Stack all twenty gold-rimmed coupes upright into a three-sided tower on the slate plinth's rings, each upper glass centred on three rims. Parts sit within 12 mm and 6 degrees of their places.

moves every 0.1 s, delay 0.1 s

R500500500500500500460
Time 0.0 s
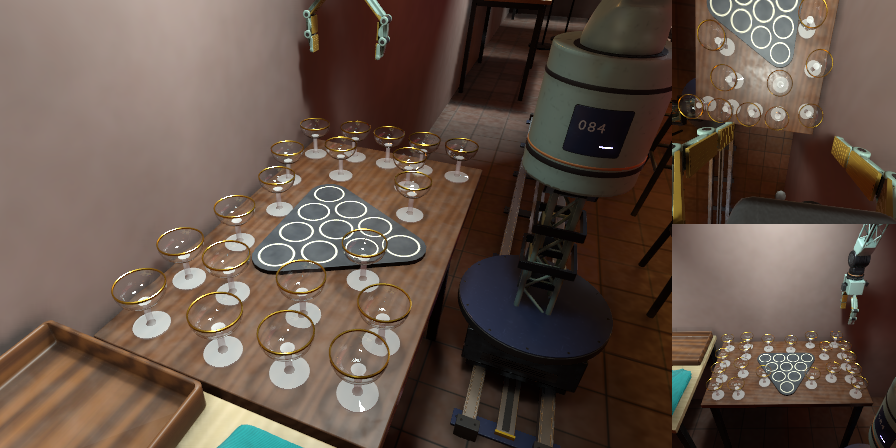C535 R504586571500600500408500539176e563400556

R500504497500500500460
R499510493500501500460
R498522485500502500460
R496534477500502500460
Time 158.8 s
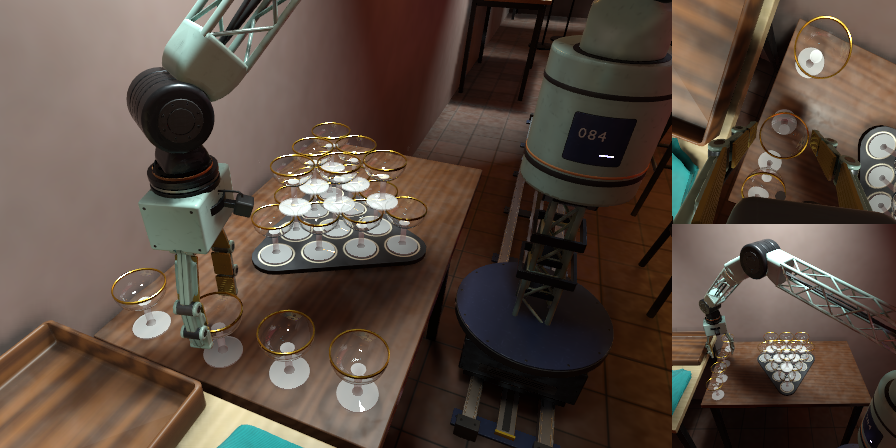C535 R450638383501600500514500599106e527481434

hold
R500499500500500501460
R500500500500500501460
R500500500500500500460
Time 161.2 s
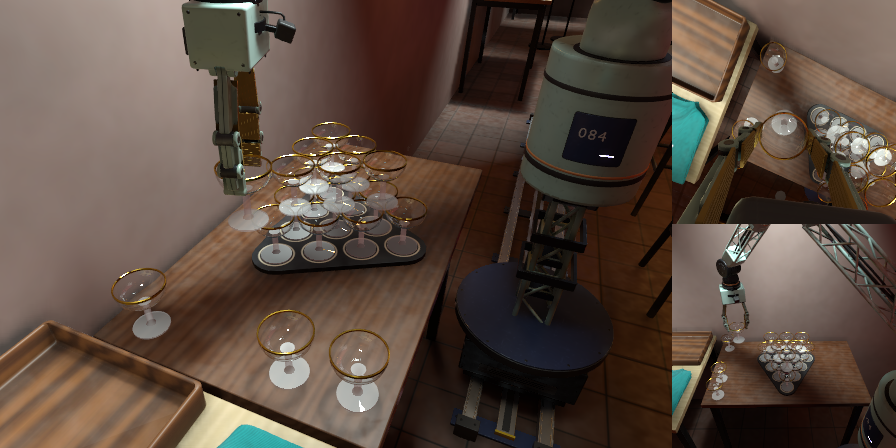C535 R464586414497600498509502600087e546426458

R524486552502497497500
R525488552502497498500
R525491553502497498500
R525492554502498498500
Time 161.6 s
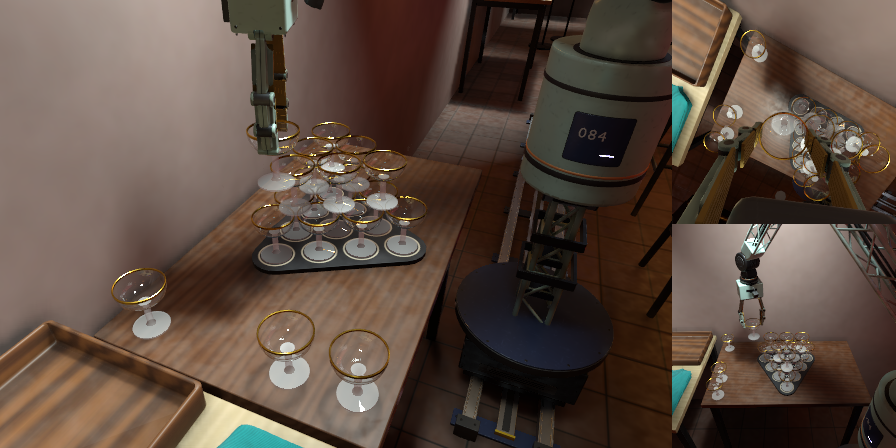C535 R473580435498600498505502600087e552413471

R524493553502498498500
R525493553502498498500
R525493554502497498500
R524493553502497499500
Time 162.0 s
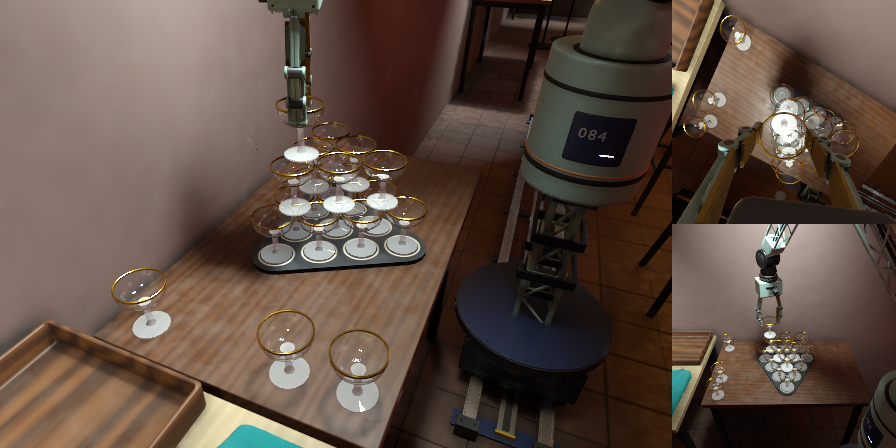C535 R484577457498600498502502600087e558403484

R523494551502497499500
R523495547502498498500
R518499540
R514503531502499498500
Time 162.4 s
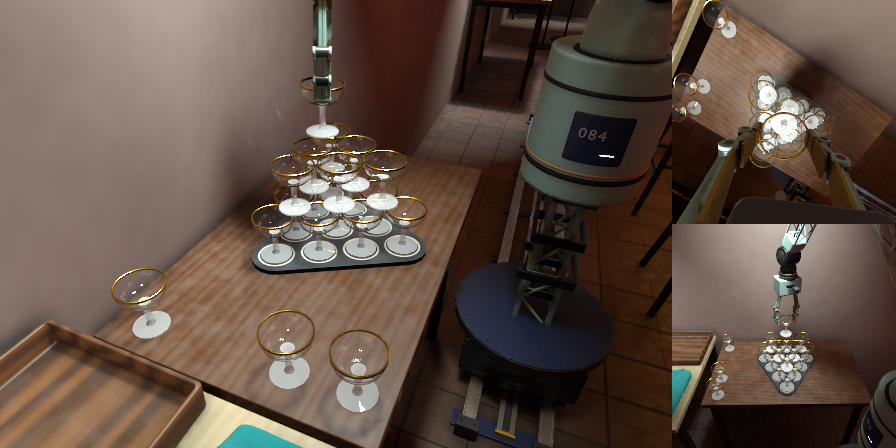C535 R492575475498600499498501600087e564396496

R508507519
R505508510
hold
hold
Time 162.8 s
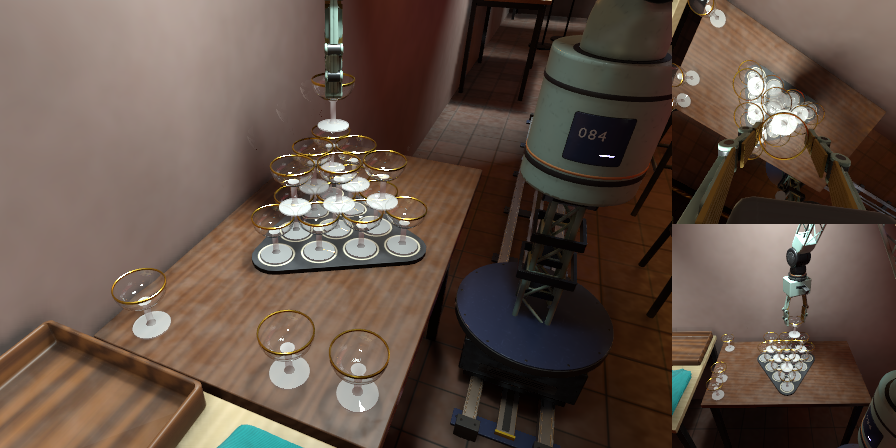C535 R497577487500600499497501600087e564395500

hold
hold
hold
hold
R500506500
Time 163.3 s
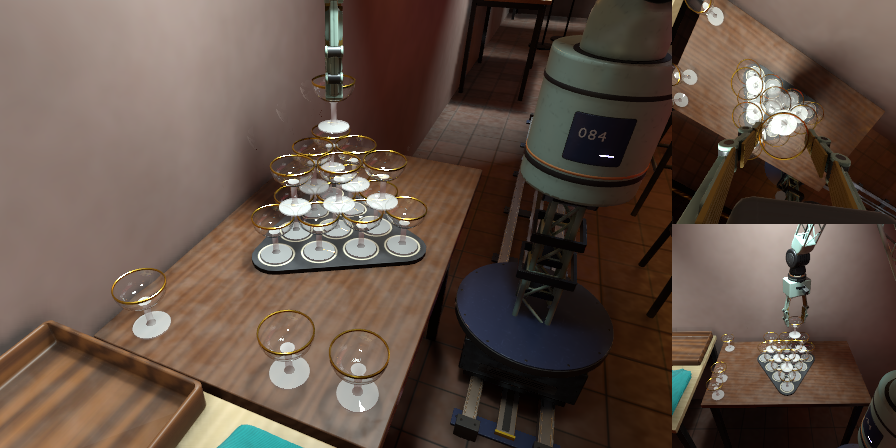C535 R497577487500600500497500600087e563396500

R500512500
R499516500
R500515500
R500511500
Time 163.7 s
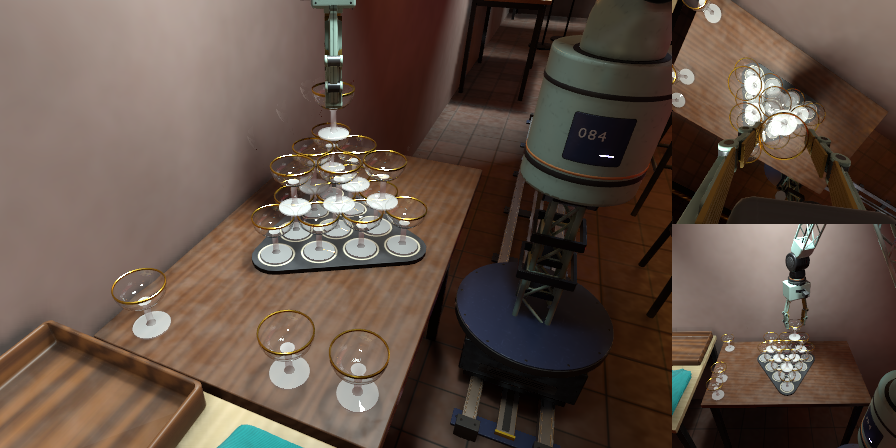C535 R497582487500600500497500600087e560398499

R500507500
hold
R500502500500500500518
hold
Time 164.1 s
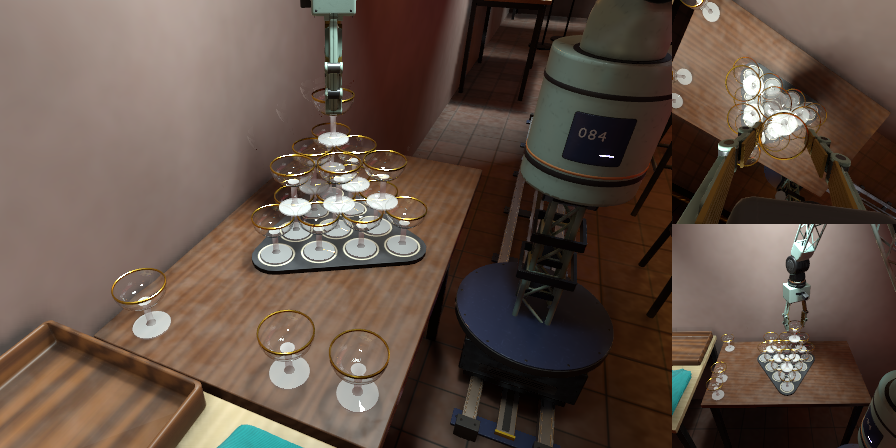C535 R497584487500600500497500600087e558400499

hold
hold
hold
hold
hold
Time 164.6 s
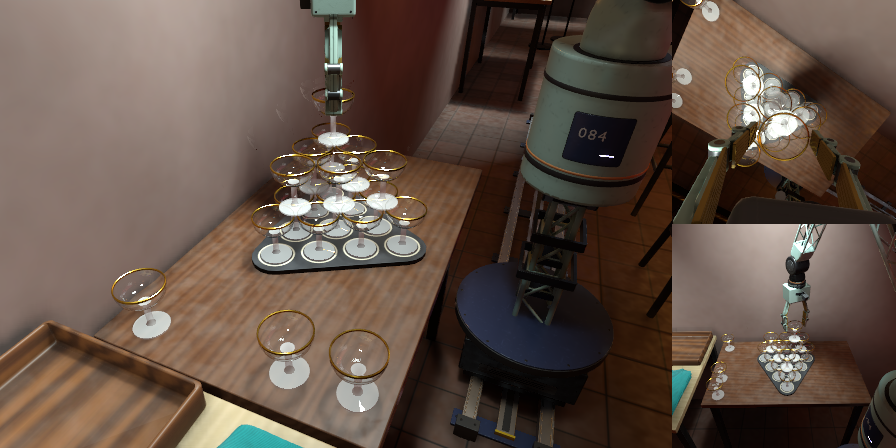C535 R497585487500600500497500600106e558400499

hold
R500493500
R500484500
R499471499
R496466496500499500500
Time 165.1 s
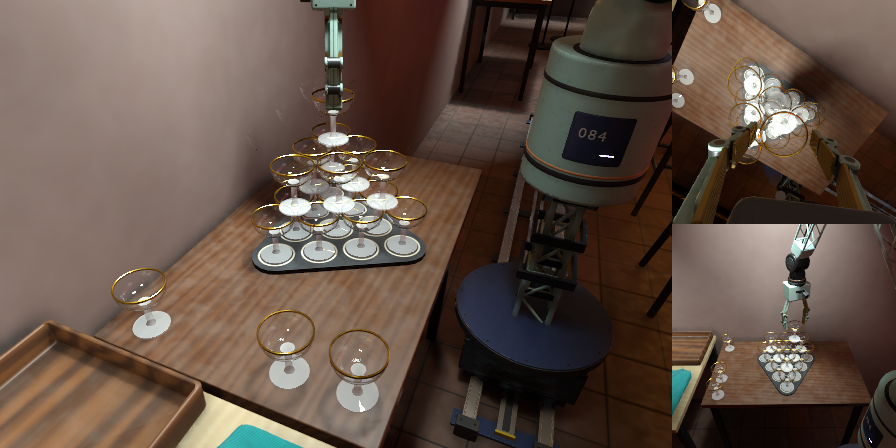C535 R497581487500600500497500600106e560398499

R487472486
R477486476500498500500
R468504468500498500500
R464515463500498501500
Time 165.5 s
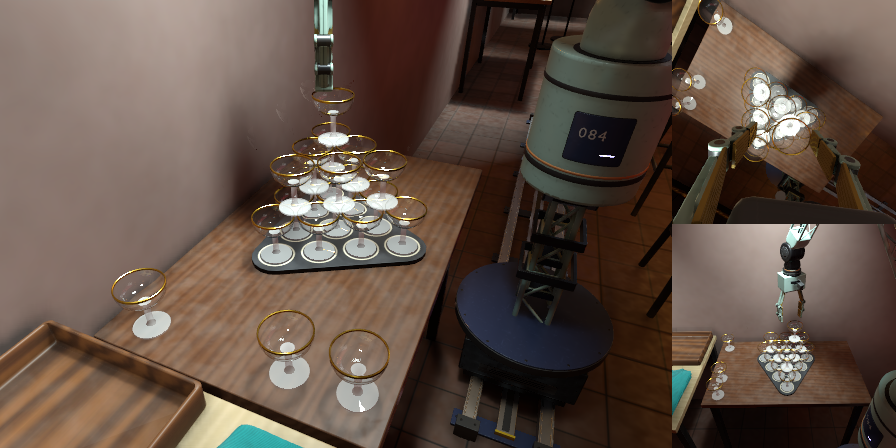C535 R492571481499600500495500600106e565395498

R462522461499498501500
R462525461499498502500
R463526463499498502500
R464526462499497503500
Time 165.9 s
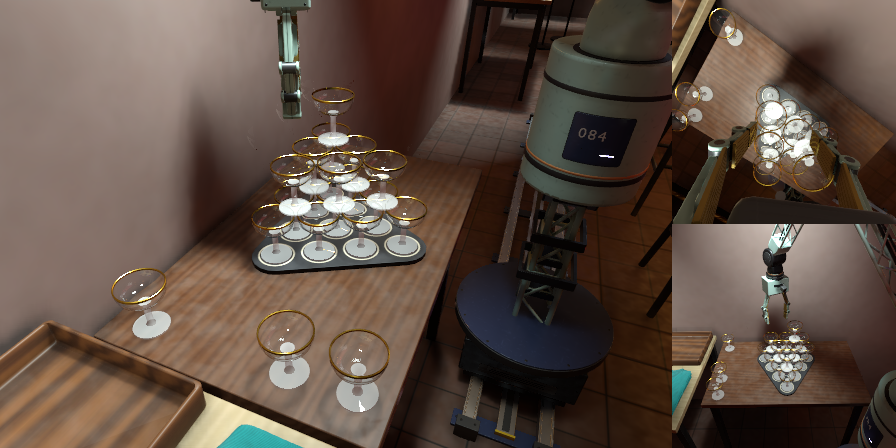C535 R476580464500600501493499600106e553406488

R463526462
R463527462498498503500
R463526462498498503500
R463527463498497504500
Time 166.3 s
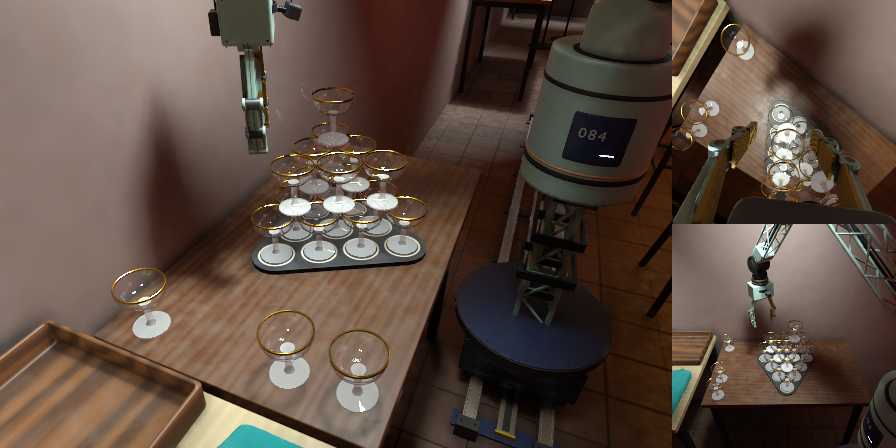C535 R463589451499600501490499599106e542420478

R463527462
R463527462499498504500
R463527463499498503500
R464526462498497503500
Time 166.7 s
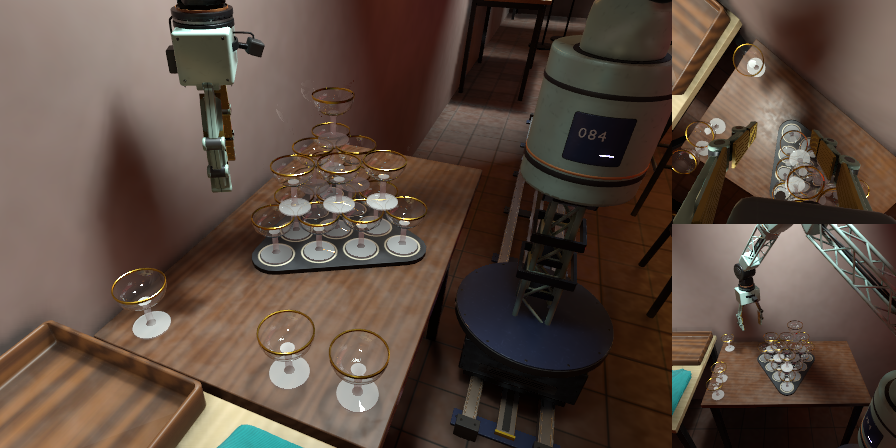C535 R448599435498600501487499599106e532437468

R463526463498497504500
R463527463
R463527462498498504500
R463528462498498504500
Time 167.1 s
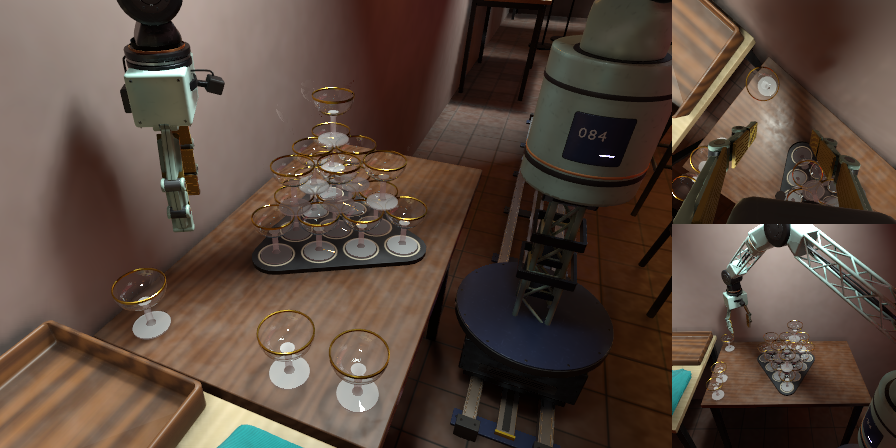C535 R433609420497600500484499599106e524457459

R464526463498498504500
R465526465498498504500
R471525471498498504500
R478523478
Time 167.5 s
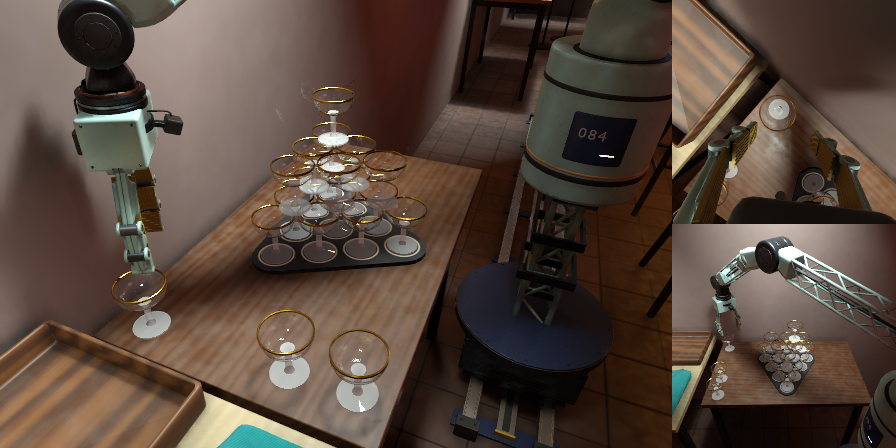C535 R418621403496600500481499598106e517481451

R487518488498499503500
R493514495
R498508499
R499503500
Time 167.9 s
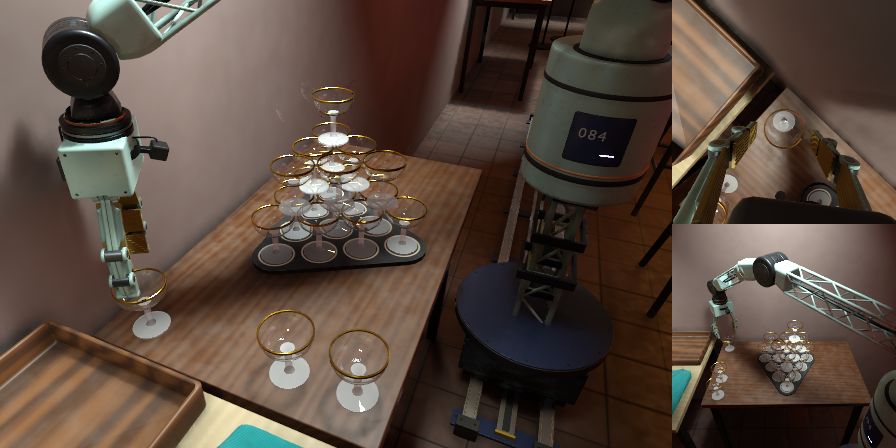C535 R413627399494600499479500598106e515496448

hold
hold
R500508500
R500517500
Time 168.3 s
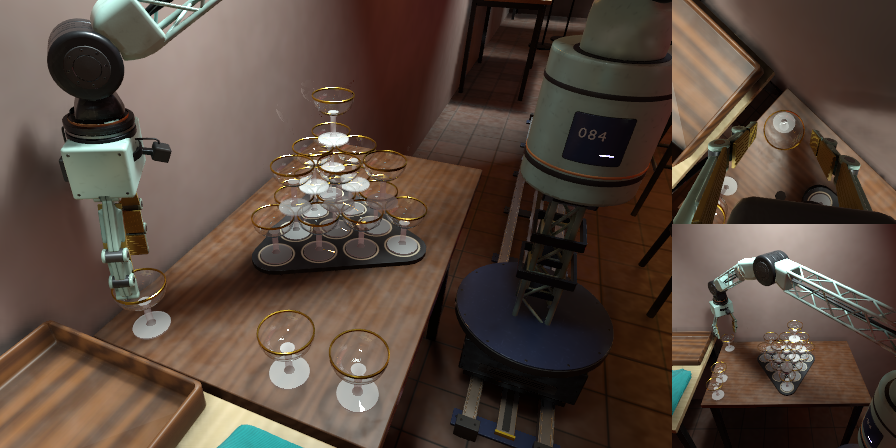C535 R413628399493600498479500598106e515494448

R500524500
R499524500
R499517500
R499512500
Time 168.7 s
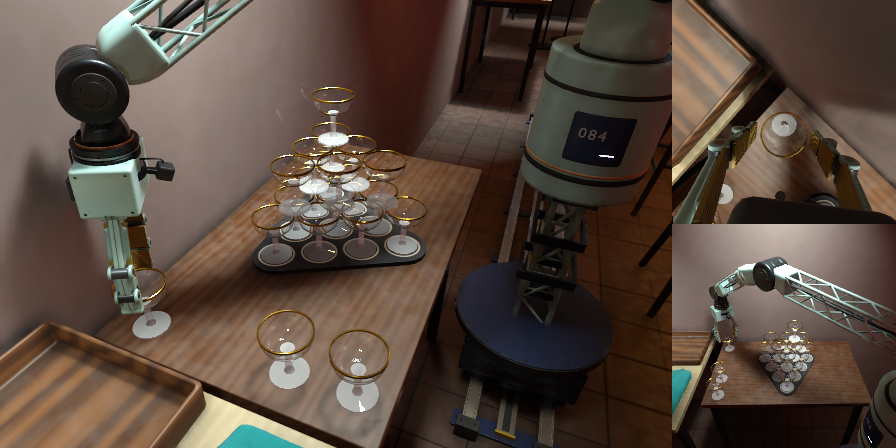C535 R413637399493600498479500598106e514501448

R500505500
hold
hold
R500499500500500500460
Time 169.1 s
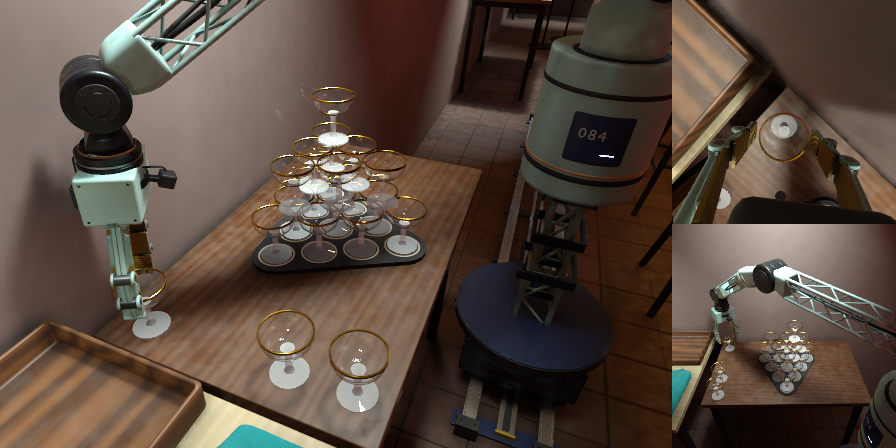C535 R413639399493600498479500598106e514503447

R500500500500500500460
R500500500500500500460
R500500500500500500460
R500500500500500500490
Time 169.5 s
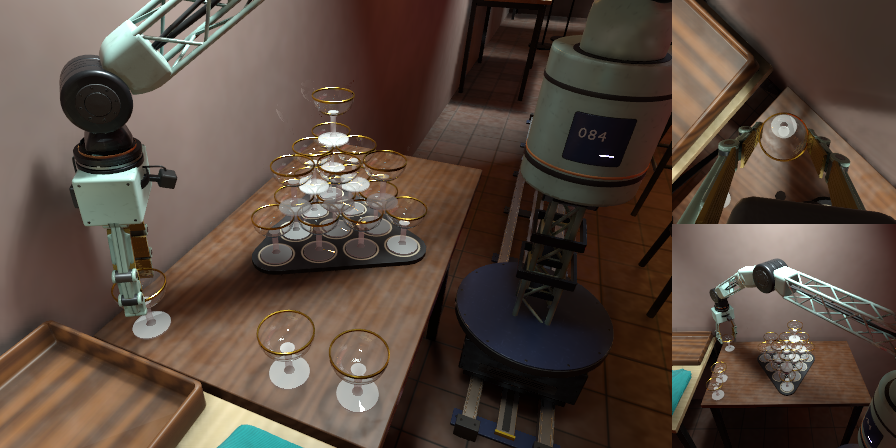C535 R413639399493600498479500598086e514503447

R499500500500500500490
R500499500500500500490
R500494500
R500486500
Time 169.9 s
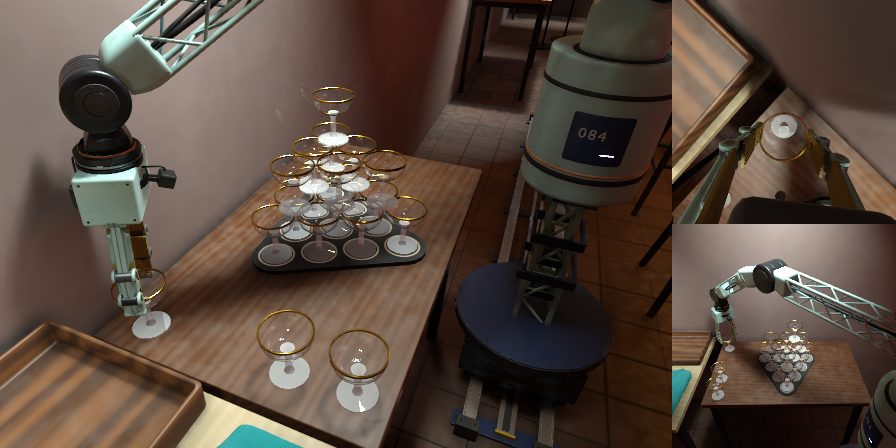C535 R413639399493600498479500598086e514503447

R500473500
R501461501
R506451505
R512446510501499499500
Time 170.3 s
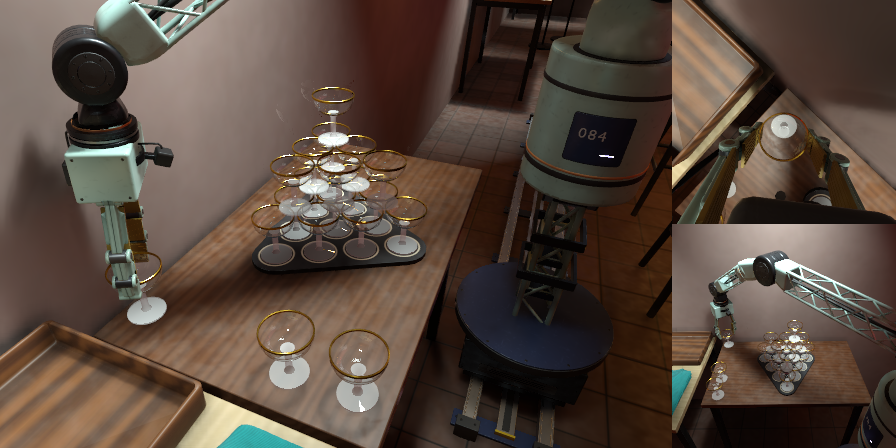C535 R413627399492600498479501598086e515494448

R521449517501497499500
R528455523501497499500
R534462528501497498500
R538466531501496497500
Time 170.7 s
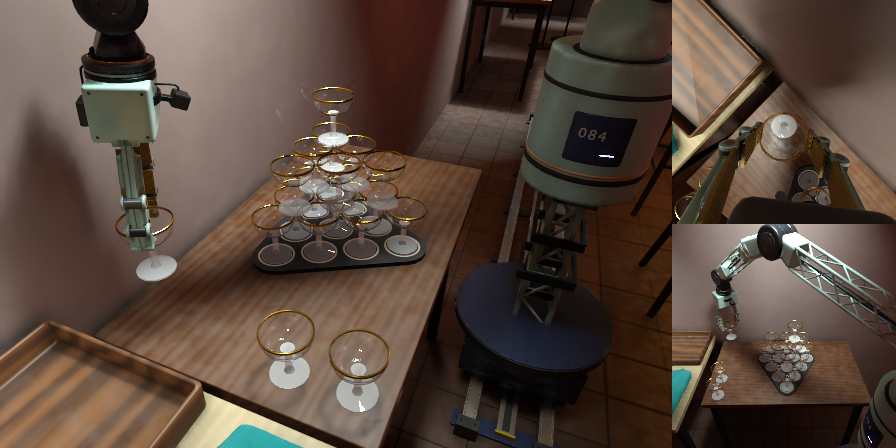C535 R422607407490599497476500597086e522468452

R541470533501496497500
R542472533501496497500
R542473534502496497500
R541473535502496496500
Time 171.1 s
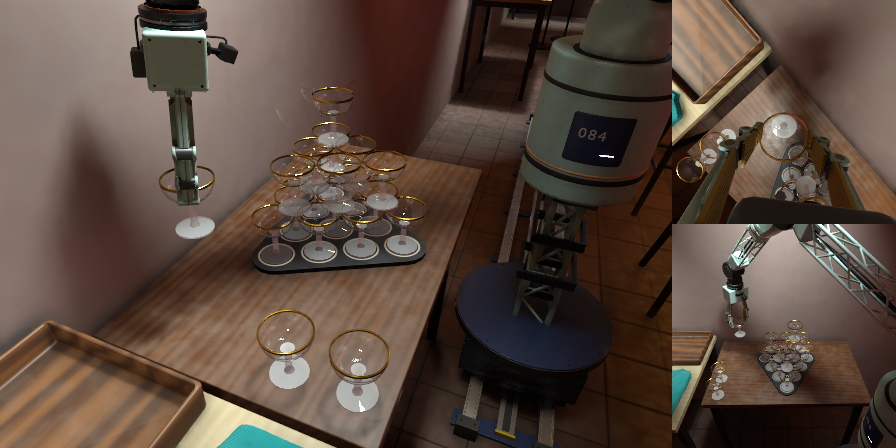C535 R437597418490599496471501596086e531442461

R541474535502496496500
R542474534501496497500
R542474533501496497500
R543474534502496497500
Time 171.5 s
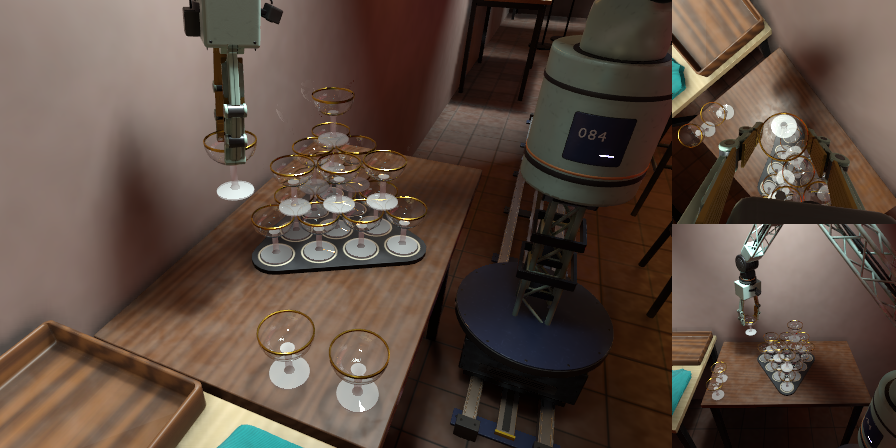C535 R453586433491599496465501594086e542423470

R542474535502495497500
R542475534502495497500
R541480534501496497500
R539486533501497497500
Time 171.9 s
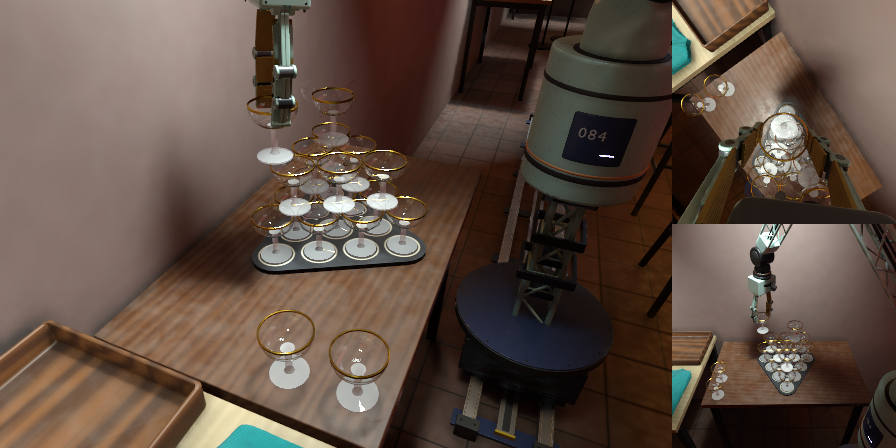C535 R473574449491599496458500591086e555406480

R532499527501497497500
R523510519502497497500
R512516510
R505513503
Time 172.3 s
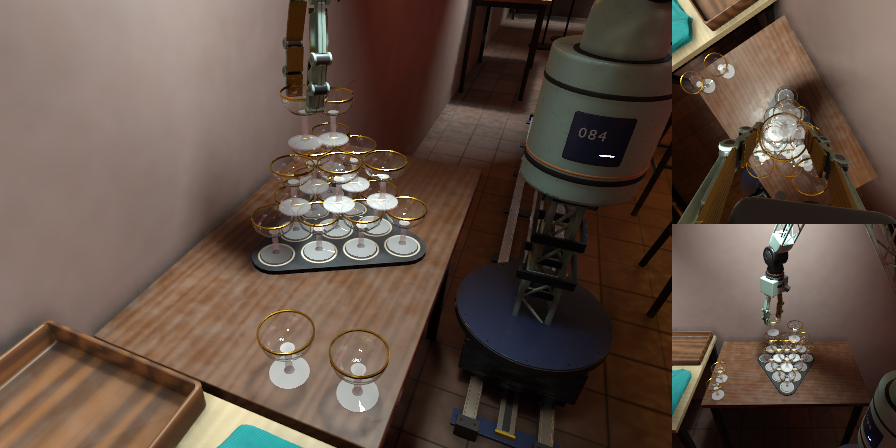C535 R484573458492600496455500589086e562399486

R501507500
R500503500500500500500
hold
hold
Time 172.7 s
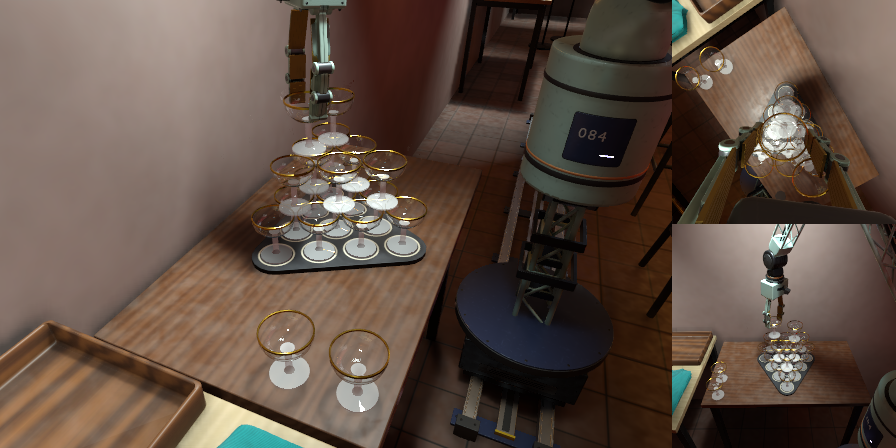C535 R485577459494600497455500589086e560401485

R501502503
R503505507
R505510511
R506512512
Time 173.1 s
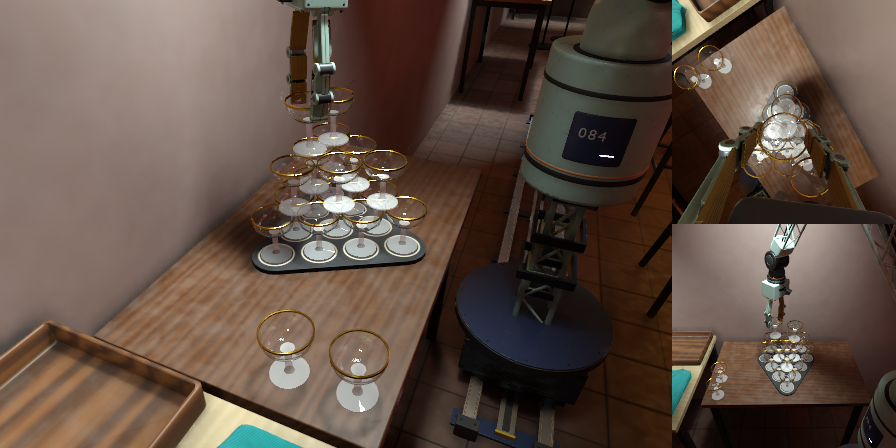C535 R486578461494600497455500589086e560401486

R504513510
R503511507
R501508504
R501505501
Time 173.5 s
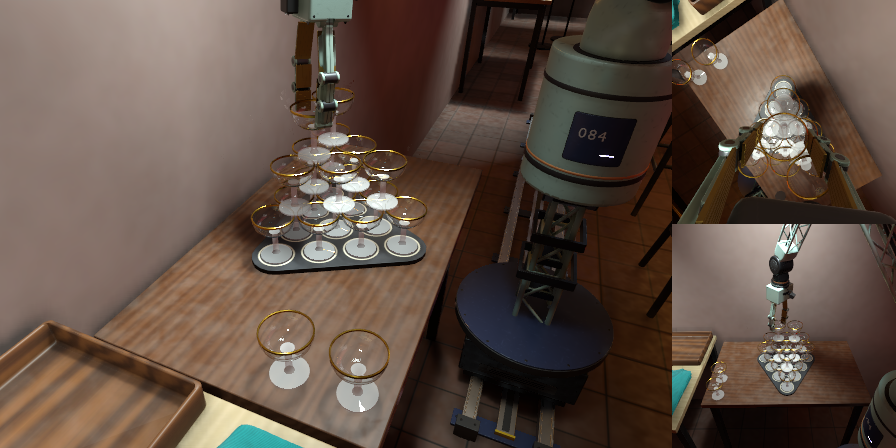C535 R487583465494600496455500589086e558402488

hold
R500501500500500500520
R500501500
hold
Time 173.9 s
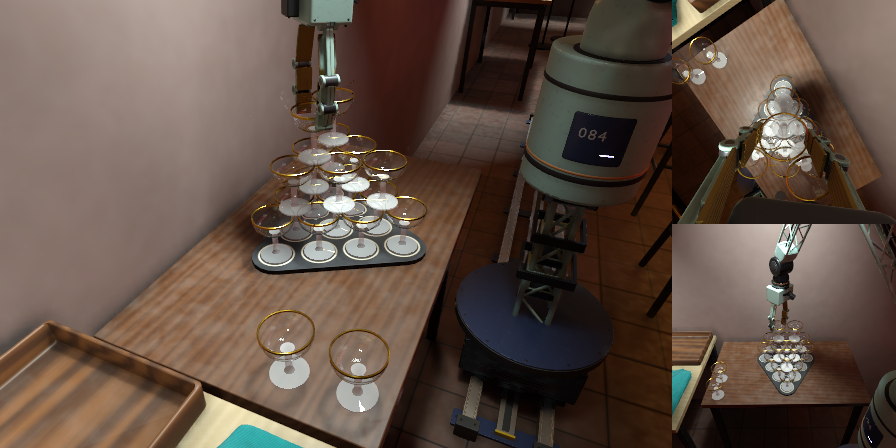C535 R488585465494600496455500589086e557403488

R500501500
hold
hold
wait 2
R500493500
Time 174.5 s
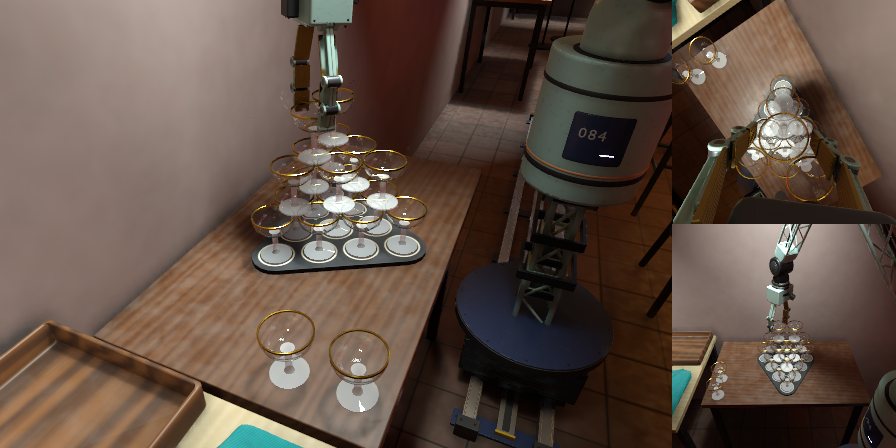C535 R488585465494600496455500589106e557403488

R500485499
R500475496500501500500
R499471489501502500500
R498477474501504499500
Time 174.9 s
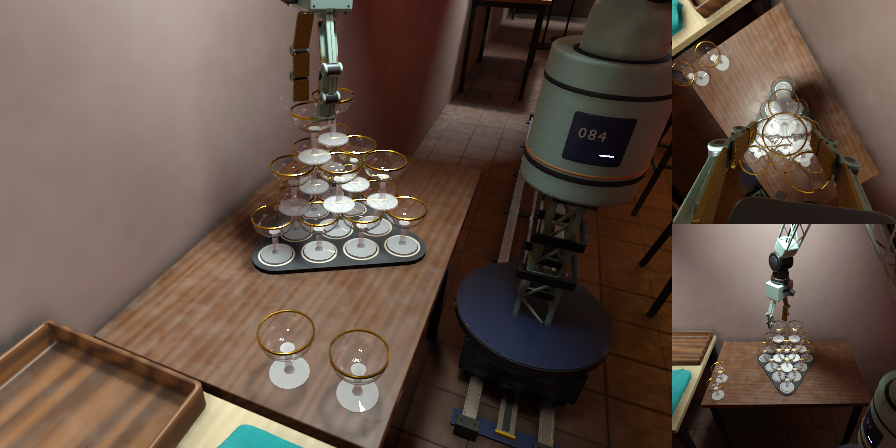C535 R487578464493600496455500590106e560400488

R496487459501505499500
R494500449501506499500
R495507445500507499500
R495511444500507499500
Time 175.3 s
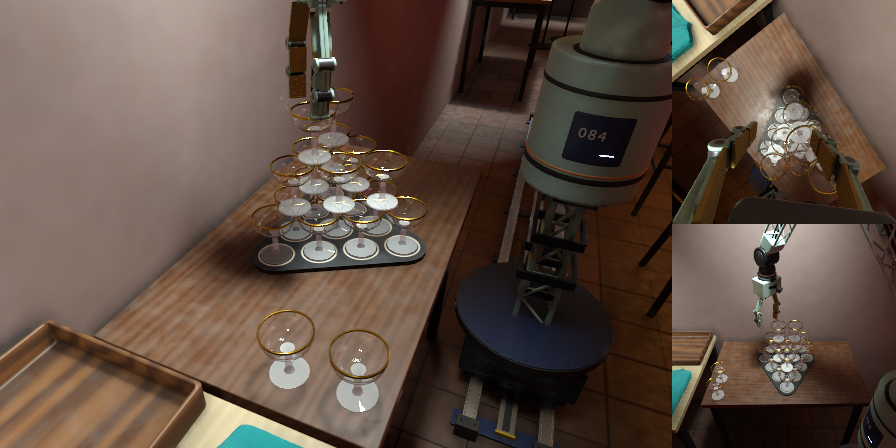C535 R486573447495600499463499593106e563400480

R494512445499507499500
R495511445499507499500
R495511445499508499500
R495512444498508500500
